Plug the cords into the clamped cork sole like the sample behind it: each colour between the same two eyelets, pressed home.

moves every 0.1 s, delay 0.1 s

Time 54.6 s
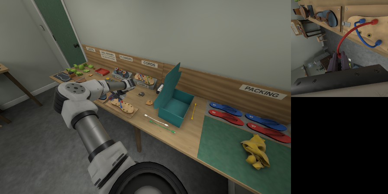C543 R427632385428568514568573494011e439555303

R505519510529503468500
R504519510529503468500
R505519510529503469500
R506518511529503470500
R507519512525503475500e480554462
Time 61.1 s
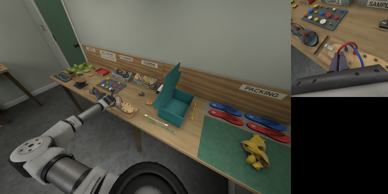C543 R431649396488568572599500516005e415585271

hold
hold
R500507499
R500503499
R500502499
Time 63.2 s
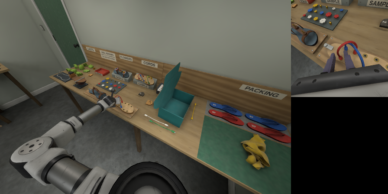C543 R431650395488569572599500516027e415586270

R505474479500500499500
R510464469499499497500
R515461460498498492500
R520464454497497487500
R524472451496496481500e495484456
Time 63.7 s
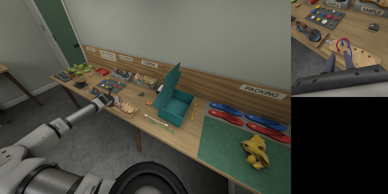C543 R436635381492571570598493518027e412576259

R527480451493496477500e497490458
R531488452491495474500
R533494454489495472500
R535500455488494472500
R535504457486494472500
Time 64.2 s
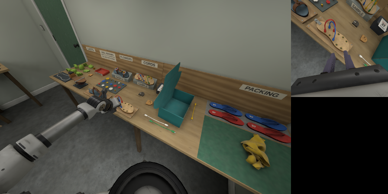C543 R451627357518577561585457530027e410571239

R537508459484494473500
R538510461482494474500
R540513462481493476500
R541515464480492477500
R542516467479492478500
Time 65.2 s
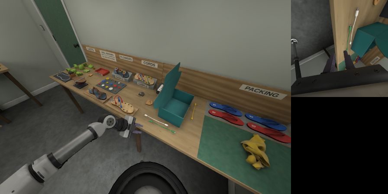C543 R494641322567571522523452585027e410584231

R555517491477491487500
R556516496478492489500
R557512503479493490500
R559509510481494492500
R558503517485496493500
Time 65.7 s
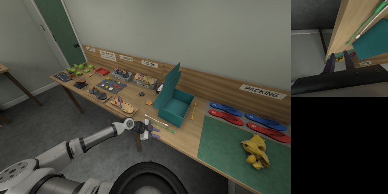C543 R523648321579560506503486599027e411590255

R555498523489498495500
R546498524494499497500
R535502522497499499500
R519505514
R507507506
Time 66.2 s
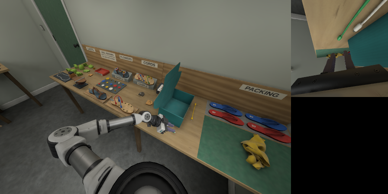C543 R547649331583556500499501600027e422594285

hold
R499502501
hold
hold
R500500500
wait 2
R503510502
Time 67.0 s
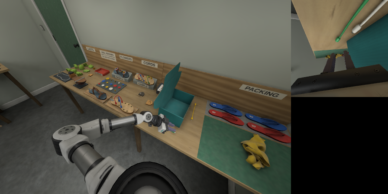C543 R547651332583556500499501600027e424595287

R506520504501499499500
R506527504
R504528502
R502522501
R501513500
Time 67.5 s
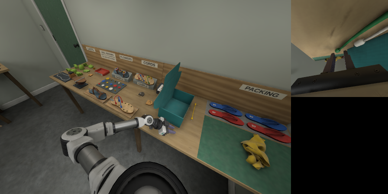C543 R549662333583555501498500600027e426602289

hold
R500503500
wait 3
R500503500499500501473
hold
hold
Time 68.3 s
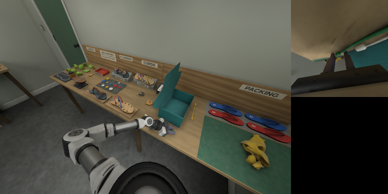C543 R550664334584555502498500600027e427604288

hold
R500503498499500501500
hold
R499497497
R497487498
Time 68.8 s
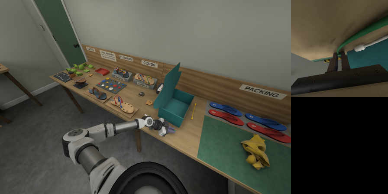C543 R549664334584555503497499600011e427604288

R492476495
R487471488
R480465481
R474457478
R469450481501500500500
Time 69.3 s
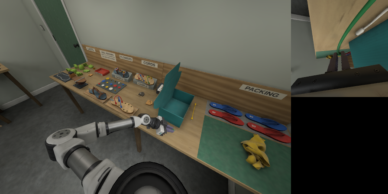C543 R543650328583556502497500600011e421595283

R466447488502499501500
R461448498503498502500
R457452507504498502500
R453459515509498504500
R452466521515497507500
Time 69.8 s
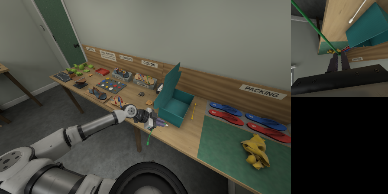C543 R523624326581558508494494600011e412582261

R453473524521497511500
R455479526525498515500
R456483527527499517500
R456486529526500518500
R454488532524502518500
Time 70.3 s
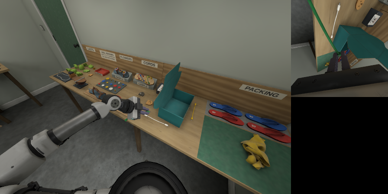C543 R499612338565567536498454589011e410573244

R453491535521503518500e501492494
R452494537518503518500
R452496538516504518500
R454499538515505520500
R456502539514505522500
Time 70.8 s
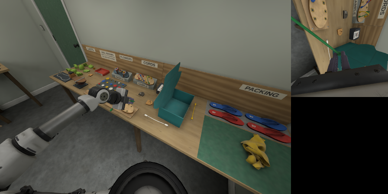C543 R474608356546569556522430568011e410571241

R460507538511502526500
R466511536507497530500
R474514533501490532500
R481517530493483531500e522452558
R488521528488477528500e527474574
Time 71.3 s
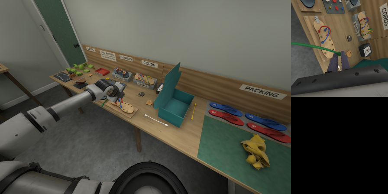C543 R457613374507577563553443563011e413558254

R494525526484473524500e534489584
R500531524482472521500e544498588
R505535522481473518500
R510541520482475515500
R513547517484479511500
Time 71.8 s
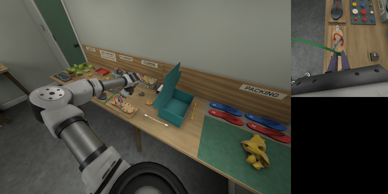C543 R455628387454584529531485594011e432552294

R514549513489486507500
R510545508494493503500
R506534504
R502521501
R501511500
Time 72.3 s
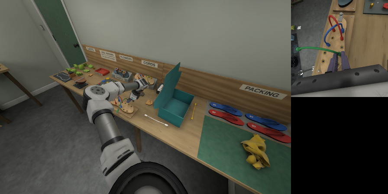C543 R460649392444583508515501599011e449567315

hold
hold
hold
hold
hold
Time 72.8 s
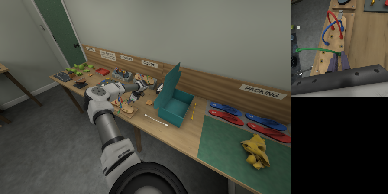C543 R460650392444583508515500599011e450569316

hold
R502500500
R504501500
R504503500
R501504499
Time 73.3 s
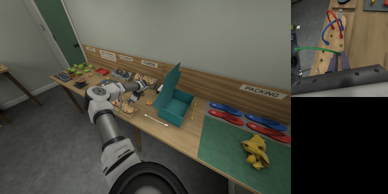C543 R461651392444583508515500599011e450569316

R500504500
R500504500
R500505500
R500505500
R500505500
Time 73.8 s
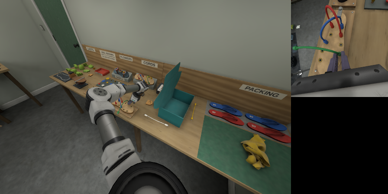C543 R461653392444583508515500599011e450570316

R500506500
hold
hold
hold
R500507500
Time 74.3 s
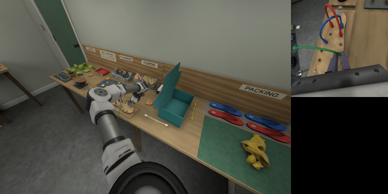C543 R461654392444582508515500599011e451571317

R500509500
R500511500
R500513500
hold
R500508499
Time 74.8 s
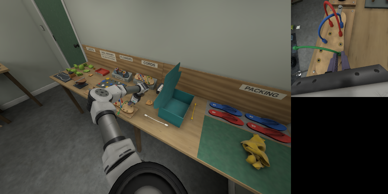C543 R461655393443582508515500599011e451572317

R500505499
R500502499
R500501499
hold
hold
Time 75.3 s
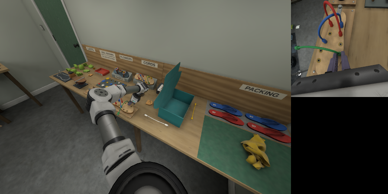C543 R461655392444583509515500599011e451571317

hold
hold
hold
hold
hold
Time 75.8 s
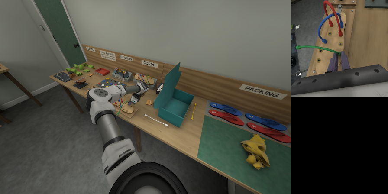C543 R461655392444583509515500599011e451571317

hold
hold
hold
hold
R500501499499499500510
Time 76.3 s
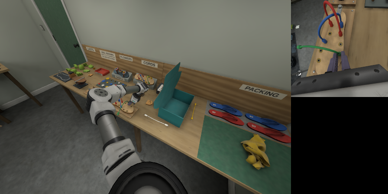C543 R461655392444583509515500599011e451571317

R500501499499499500508
hold
hold
hold
hold
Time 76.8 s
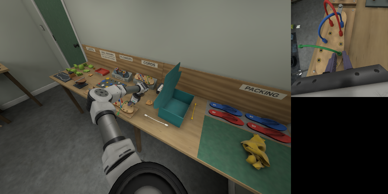C543 R461655392444583508514501599019e451571317

R501498500
R505492500
R509482499500501500500
R511470498493508502500
R510461496485515505500
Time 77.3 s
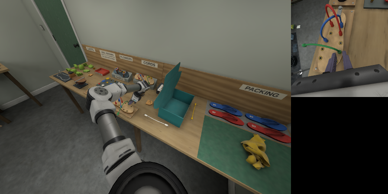C543 R463650392444583508516501599019e451569317

R503466488478522506500
R494477477473526507500
R487489468469528506500
R485495466468528506500e490491491
R484500465468527505500e489492490
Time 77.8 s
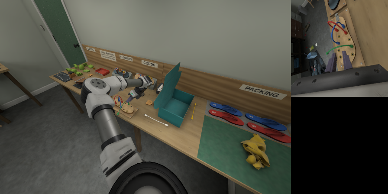C543 R462638381437578498552544573019e452558315

R485502466469525503500
R486507470475520502500
R487512476481514501500
R490513485489507501500
R493510493
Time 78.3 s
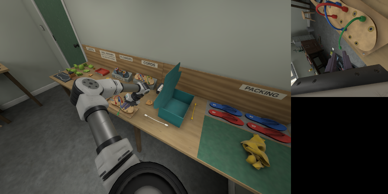C543 R455641367431572489568569525019e447556311

R497506498
hold
hold
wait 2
R495505499502502500510
R490510499504503500500
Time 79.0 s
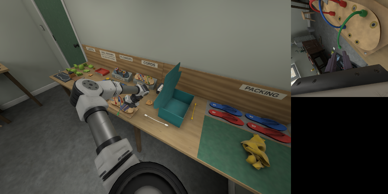C543 R454643365431571488568570524019e447557311

R485515498505504501500
R484518498505505501500
R484519498505504501500
R485517498504503500500
R489512499
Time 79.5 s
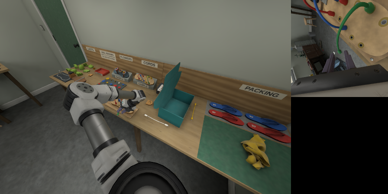C543 R447651365429571498568569525029e442558307

R493507499
hold
hold
R500500500
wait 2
R499501500
R498501499
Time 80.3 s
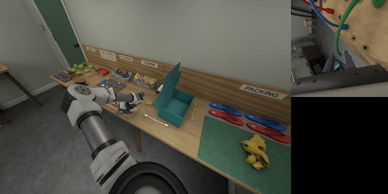C543 R443654364430571500569568525029e440560306

hold
hold
hold
R500500500500500500470
hold
hold
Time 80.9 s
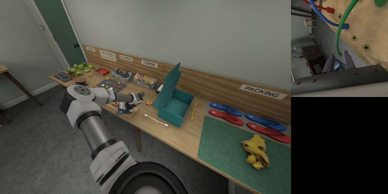C543 R443654364430571500569568525029e440560306

hold
hold
hold
R500496501
R501489501501500500500
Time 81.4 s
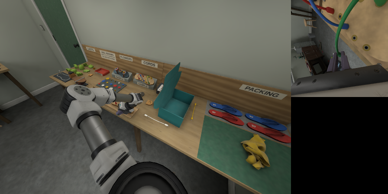C543 R443654364430571500569568525011e440560306

R505482503508500495500
R511478505518501488500e476490471
R516480509526501483500e463503459
R521488512531501480500
R523495514532501479500
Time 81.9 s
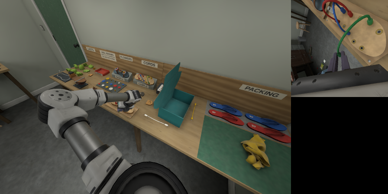C543 R448645367443579522579546540011e432557296

R525499514532502479500
R523504513527502483500e481520475
R518512511519502489500e489523488
R512516507510501494500e497520500
R505513503e498514501
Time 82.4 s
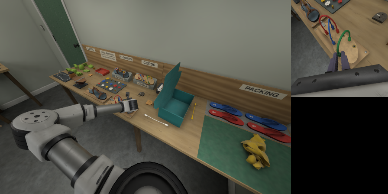C543 R458647373465574558587502549011e421565282

R501507501
hold
R500501500
hold
hold
hold
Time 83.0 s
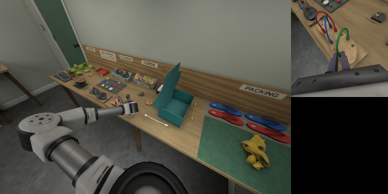C543 R459650374466573559587500549011e420570282

R499503501
R499505501
R500506500
R500505500
R500505500
R500506500
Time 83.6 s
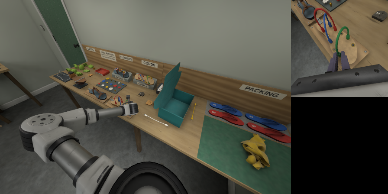C543 R459653374466573559587500549011e420571283

R501506500
R500507500
hold
hold
hold
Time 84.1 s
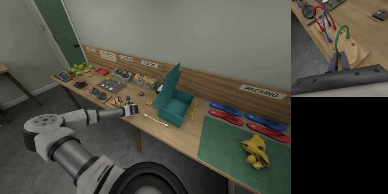C543 R459654374466572560587500549011e420572283

R500507499
R501509499
R501512499
R500513499
R500512499
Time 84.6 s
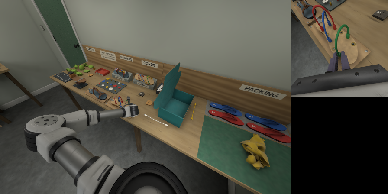C543 R459655374465572561587500549011e420573284

hold
R500504499
R500501499
R500500499
hold
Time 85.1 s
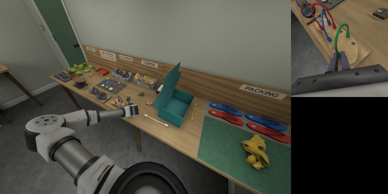C543 R459656374466573560587500549011e420573283

hold
R500500499500500500516
hold
hold
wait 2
R500500500
